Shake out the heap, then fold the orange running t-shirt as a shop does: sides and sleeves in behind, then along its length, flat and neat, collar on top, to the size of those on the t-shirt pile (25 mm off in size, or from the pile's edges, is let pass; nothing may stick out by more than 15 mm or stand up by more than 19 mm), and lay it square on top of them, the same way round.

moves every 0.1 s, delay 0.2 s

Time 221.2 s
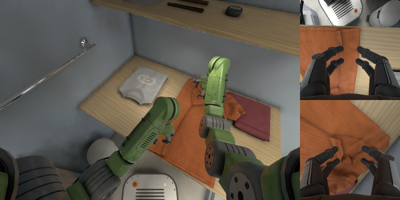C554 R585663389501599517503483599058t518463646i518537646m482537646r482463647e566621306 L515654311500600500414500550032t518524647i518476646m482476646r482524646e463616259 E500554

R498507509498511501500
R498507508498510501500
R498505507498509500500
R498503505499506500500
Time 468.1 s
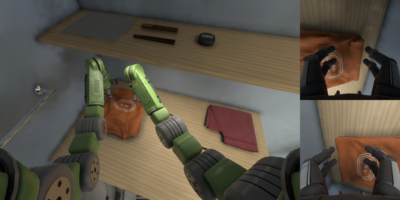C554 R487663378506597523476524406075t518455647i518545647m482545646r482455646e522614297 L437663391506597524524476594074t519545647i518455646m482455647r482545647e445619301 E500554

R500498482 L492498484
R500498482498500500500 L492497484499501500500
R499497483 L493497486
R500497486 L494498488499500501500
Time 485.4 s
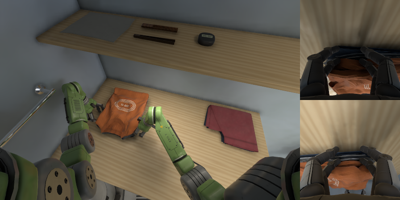C554 R487688335466593514463500407051t518466646i518533647m482534646r482466646e546639259 L416687356525597493525500597051t519534647i518466647m482466647r482534647e433625290 E500554

R504500498 L497499500501500504500
R505499498 L496498501501500505500
R506499498 L495498501502500505500r500500499
R506500497 L495498501502500505500
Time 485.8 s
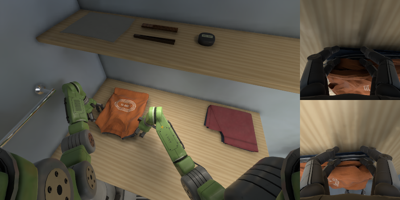C554 R488688334465593514463500407051t518466646i518533647m482534646r482466646e546639258 L415687356521598494525500597051t519534647i518466647m482466647r482534647e434625290 E500554

R506500497 L495498500501500505500
R506500498500500499500 L495498501501500506500
R506500498 L495498501502500506500
R505500498 L495499501502500505500
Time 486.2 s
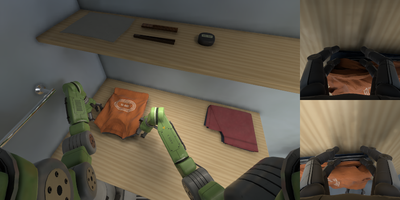C554 R490688333466593514463500407051t518466646i518533647m482534646r482466646e547639257 L412687357514599496525500597051t519534647i518466647m482466647r482534646e435626289 E500554

R505499498 L495499501501500505500
R505499498 L496499501501500505500
R505500498 L496498501501500504500
R503500498 L497499500501500503500
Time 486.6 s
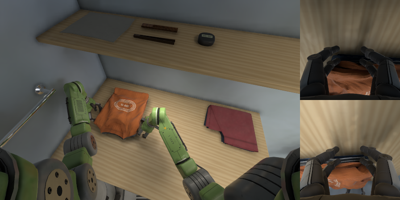C554 R492688333466593514463501407051t518466646i518533647m482534646r482466646e548640256 L409687358506600498525500597051t519534647i518466647m482466647r482534646e436627288 E500554

R502499498 L498499499501500503500
hold
hold
R501500499
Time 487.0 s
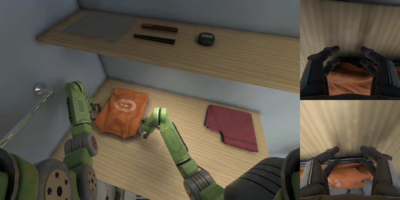C554 R493688333466593514463501407051t518466646i518533647m482534646r482466646e548640255 L408687358502600499525500597051t519534647i518466647m482466647r482534646e436627287 E500554

R501500499499500500500
hold
hold
R501497500500500499500t500497500i500503500m500503500r500497500 L500496500t500503500i500497500m500497500r500502500
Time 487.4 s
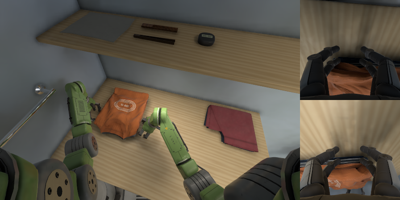C554 R493689333466593513463500407051t518466646i518533647m482534646r482466646e548639256 L408687358502600500525500597051t519534647i518466647m482466647r482534646e436627287 E500554

R501493500500500498500t500492500i500509500m500508500r500491500 L500492500501500501500t500509500i500492500m500492500r500508500
R502489500500499498500t500491500i500509500m500508500 L499488500501500503500i500491500m500491500r500508500
R502486499499499497500t500494500 L499486500501500504500
R502484500498498496500m500503500 L500484501501500504500i500497500m500497500r500503500
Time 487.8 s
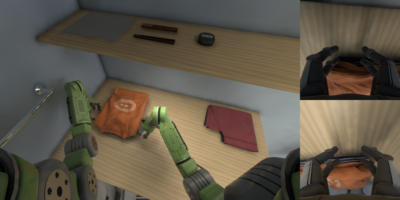C554 R493686333468594513464500407064t518460647i518540647m482540647r482460647e548639256 L407684359500600500525500597064t519541647i518460647m482460647r482540646e437627287 E500554

R501482501498498495500 L501483501501500504500
R501482502499498495500 L501483501501500504500
R500483502499499495500 L501484501501500503500
R499485503500499494500 L503485500502500501500
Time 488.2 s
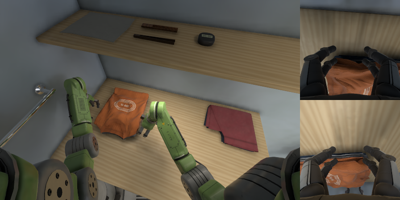C554 R494679333474596510466501406069t518457646i518542647m482542647r482458646e545636260 L407677360494600502525499597069t519542647i518457647m482457647r482542646e438626287 E500554

R497485504501498493500 L505486500503500498500
R495486505501498492500 L506486500503500497500
R493486506501498492500 L508487500502500497500
R491486507501498493500 L511488500503500497500
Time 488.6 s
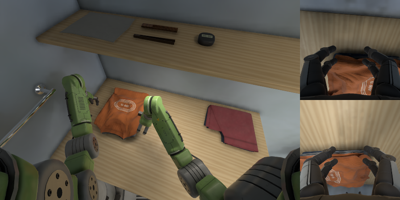C554 R493673335484598510468504405069t518457646i518542647m482543647r482458646e541633265 L408671360495600506525496597069t519542647i518457647m482457647r482542646e438625286 E500554

R490486508502498493500 L513488500503500497500
R489487509502498493500 L514488499503500497500
R488489510501499493500 L516490498502501497500
R488490510501499493500 L516491499502501497500
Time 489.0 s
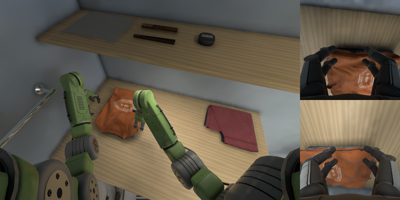C554 R489668339494599512472510405069t518457646i518542647m482543647r482458646e535628271 L413667360499600510525491596069t519542647i518457647m482457647r482542646e440625284 E500554

R488491509501498494500 L514494499502500497500
R491494507501499496500 L511495499502500498500
R494496504501499498500 L509496498
R498497501501500499500 L506497498501500499500
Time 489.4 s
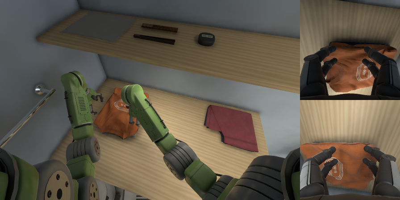C554 R484665343502599513474513404069t518457646i518542647m482543647r482458646e529624277 L419664360503599513525487596069t519542647i518457647m482457647r482542646e441625283 E500554

hold
R501499499
hold
hold
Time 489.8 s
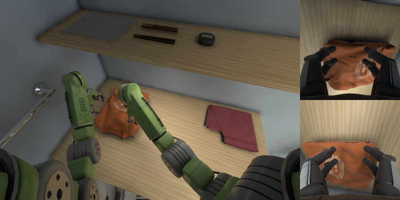C554 R483664344504599514475514404069t518457646i518542647m482543647r482458646e528623278 L420664360504599514525486596069t519542647i518457647m482457647r482542646e441625282 E500554

hold
R500501498t500506500i500494500m500494500r500506500 L502500500t500494500i500506500m500506500r500494500
R498502498t500511500i500489500m500489500r500511500 L504501501499500501500t500489500i500511500m500511500r500489500
R496503497499500500500t500512500i500488500m500488500r500512500 L507502503498500501500t500488500i500512500m500512500r500488500
R495503497498500501500t500509499i500486498m500486498r500514498 L508503504t500491499i500513498m500513498r500487498
R494504496497500501500t500501500i500499500m500499500r500501500 L509505504498500500500t500499500i500501500m500501500r500499500
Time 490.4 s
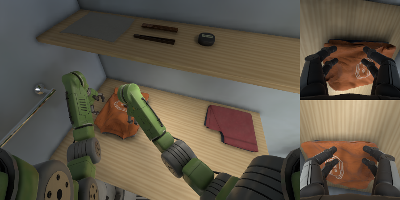C554 R482665344504599513475514404055t518465647i518536647m482536647r482464646e527623278 L421664361503599513525487596055t519535647i518464647m482464647r482536646e442625283 E500554

R493506496t500505499i500493499m500493499r500507499 L510506504498500501500t500495499i500507499m500507499r500493499
R493507496498500501500t500500501i500502501m500502501r500498501 L510506505498500501500t500500501i500499501m500499501r500502501
R494506496498500501500 L509506504498500501500
hold
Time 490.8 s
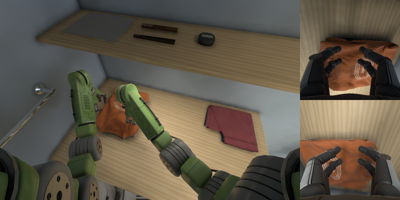C554 R479667342503599510475510404041t518471646i518528646m482528646r482472646e526624279 L425667363502600509525490596041t519529646i518472646m482472646r482528646e443625285 E500554

Rt500499500 Lt500501500
R501499499 Li500499500m500499500
L501499499
R500500499
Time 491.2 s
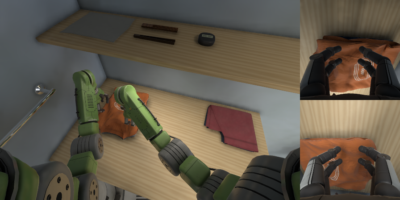C554 R478669341502600508474509404044t518470647i518530647m482530647r482470646e525624279 L426668364502600508526492596043t519530647i518471647m482471647r482530646e443625286 E500554

R499503499498500501500 L503502501499500500500
R497506498 L505506502498500500500
R498508498498500501500 L506508502497500501500
R498508498498500501500 L505508501497500501500
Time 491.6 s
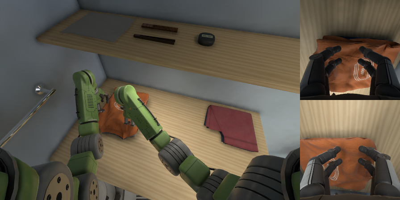C554 R477670342502600507474507404044t518470647i518530647m482530647r482470646e525624280 L427669365502600507525493596044t519530647i518470647m482470647r482530646e444625288 E500554

R499508498498500501500 L503507500
R501508498498500500500 L501507500499500501500
R501509499 L501509499
R501509499499500501500 L501509499499500500500
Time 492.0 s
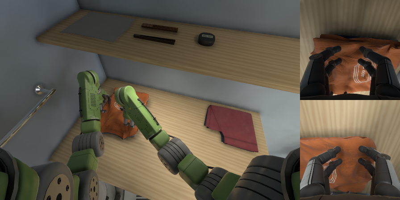C554 R476673341501600504474504403044t518470647i518530647m482530647r482470646e524625280 L428673365501600503525496597044t519530647i518470647m482470647r482530646e444625289 E500554

R501510499 L501510499499500500500
R501510499 L501509499
R501511500499500500500 L501510499
R501510499 L501510499499500500500
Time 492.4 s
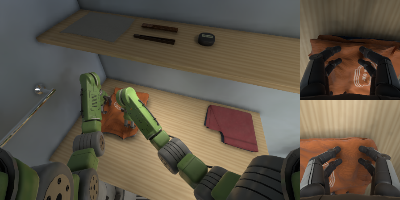C554 R476678341500600502474502403044t518470647i518530647m482530647r482470646e525626280 L428677365501600502525498597044t519530647i518470647m482470647r482530646e444626289 E500554

R501510499 L501510499
R501508499499500501500 L501509499499500501500
R501506499 L501506499
R501504499 L501504499
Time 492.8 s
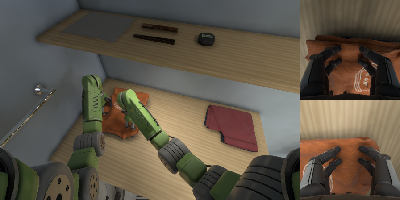C554 R476682341500600501474501403044t518470647i518530647m482530647r482470646e525627281 L428682365501600500525500597044t519530647i518470647m482470647r482530646e444627290 E500554

R501503499
hold
hold
hold
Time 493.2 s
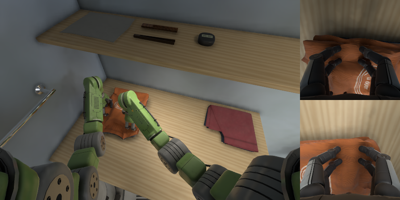C554 R476684341500600500474500403044t518470647i518530647m482530647r482470646e525627281 L428684365500600500525500597043t519530647i518470647m482470647r482530646e444627290 E500554

Ri500501500
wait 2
R501497499 L500497499
R501495499 L500495499
R501493499 L501492499
R501490499501500500500 L501490499501500500500
R500487499 L501487499
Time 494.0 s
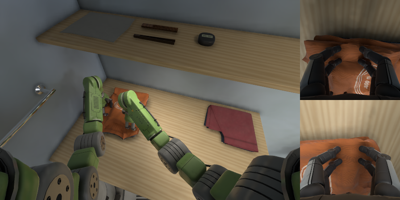C554 R476683341500600500474500403044t518470647i518530647m482530647r482470646e525627281 L428683365500600500526500597043t519530647i518470647m482470647r482530646e444627290 E500554

R501486499501500499500 L501486499501500499500
R501486499501500499500 L501486499
R501487499 L500486499501500500500
R501486500502500500500 L500486498502500500500
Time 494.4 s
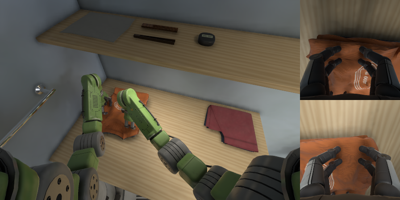C554 R476678341500600502474502403045t518470647i518530647m482530647r482470646e525626281 L428678365501600502525498597043t519530647i518470647m482470647r482530646e444626289 E500554

R502486500502500500500 L500486497
R502486501502500499500 L500486496502500500500
R503487502502500499500 L500486496502500499500
R503488503 L499487497
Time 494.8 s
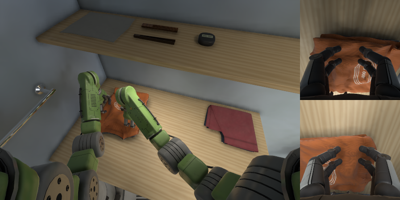C554 R476672341501600504474504403045t518470647i518530647m482530647r482470646e525624280 L428672365501600504525496597043t519530647i518470647m482470647r482530646e444625288 E500554

R503490502501500500500 L499489497501500500500
R502491502 L500492497501500500500
R502494501501500499500 L500494497501500500500
hold
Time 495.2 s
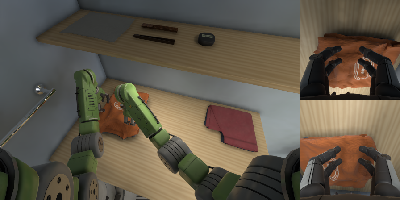C554 R477668343501600506475506404045t518470647i518530647m482530647r482470646e524623281 L427667364502600506525494597043t519530647i518470647m482470647r482530646e444624287 E500554

hold
hold
Rt500497500i500502500m500503500r500497500 Lt500503500i500497500m500497500r500502500
Rt500492500i500508500m500509500r500491500 Lt500508500i500492500m500492500r500508500
R501499499t500487500i500513500m500514500r500486500 Lt500513500i500486500m500487500r500513500
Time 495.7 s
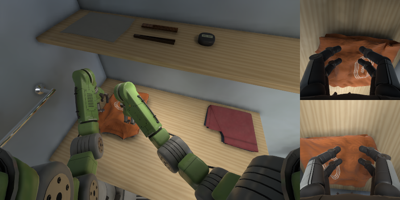C554 R477667343502600507475507404045t518470647i518530647m482530647r482470646e524622281 L427666363502600507525493596044t519530647i518470647m482470647r482530646e444624287 E500554

Rt500484500i500517500m500517500r500483500 Lt500516500i500483500m500483500r500517500
Rt500482500i500519500m500518500r500482500 Lt500518500i500481500m500481500r500519500
Rt500482500i500519500m500519500r500481500 Lt500518500i500481500m500481500r500519500
Rt500482500i500519500m500519500r500481500 Lt500518500i500481500m500481500r500519500
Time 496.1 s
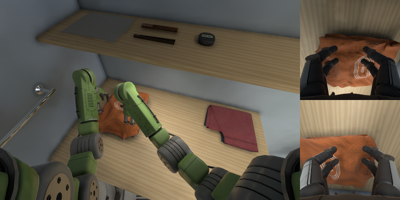C554 R477667343502600507475507404074t518455647i518545647m482545647r482455647e524622281 L427666363502600507525493596074t519545647i518455647m482456647r482544647e444624287 E500554

Rt500485500i500514500m500515500r500485500 Lt500515500i500485500m500485500r500515500
Lm500491499
hold
Rt500500499 Lt500500499
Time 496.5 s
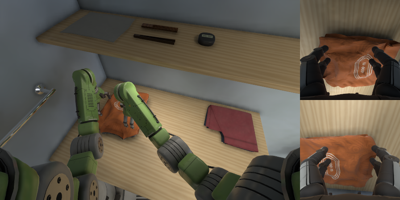C554 R477667343502600507475507404117t518433647i518566647m482567647r482434647e524622281 L427666363502600507525493596117t519567647i518433647m482434647r482566647e444624287 E500554

Rt500501500
Lt500499500
hold
hold
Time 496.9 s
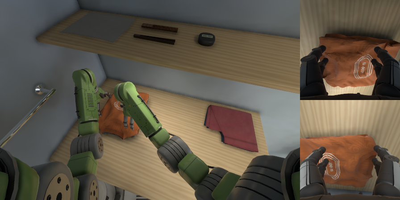C554 R477667343502600507475507404120t518432647i518568647m482568647r482432647e524622281 L427666363502600507525493596120t519568647i518431647m482432646r482568647e444624287 E500554

hold
R502499502 L502499501
R503499505 L503499504
R504499508501500500500 L504499507501500500500
R504500510 L505499510
R505499513501500500500 L505498512
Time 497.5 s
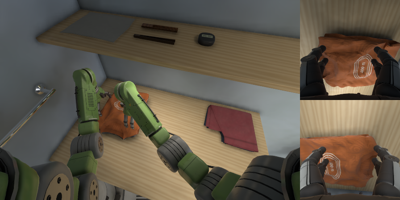C554 R478667345502600507475507404120t518432647i518568647m482568647r482432647e524622282 L428666365502600507525493596120t519568647i518431647m482432646r482568647e444624288 E500554

R505499516 L506498513501500500500
R506499516502500500500 L506499514502500499500
R506499516 L506499514
R506499516502500500500 L506499514
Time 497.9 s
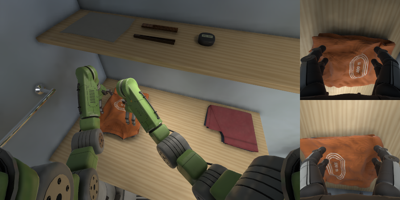C554 R479667351502600508475508404120t518432647i518568647m482568647r482432647e523621286 L430666370502600508525492596120t519568647i518431647m482432646r482568647e444622292 E500554

R506499516 L507499513502500500500
R506499516501500500500 L507499513
R506499516502500500500 L506498513
R505499514 L505498513501500500500
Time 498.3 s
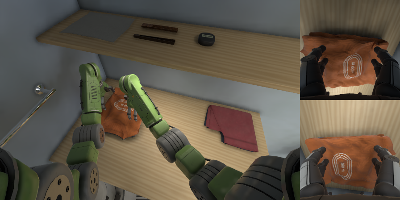C554 R481667358503599510475510404120t518432647i518568647m482568647r482432647e523619290 L432666377503599510525490596120t519568647i518431647m482432646r482568647e444621297 E500554

R504499512 L505499511502500500500
R504499509501500500500 L504499507
R503499506 L503499504
R502499502 L502498502
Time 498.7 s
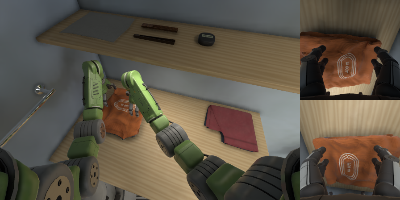C554 R483667364503599511475512404120t518432647i518568647m482568647r482432647e523618293 L434666382503599511525488596120t519568647i518431647m482432646r482568647e444619300 E500554

hold
hold
hold
R500499502t500505500i500496500m500495500r500505500 L502499501t500495500i500505500m500506500r500495500
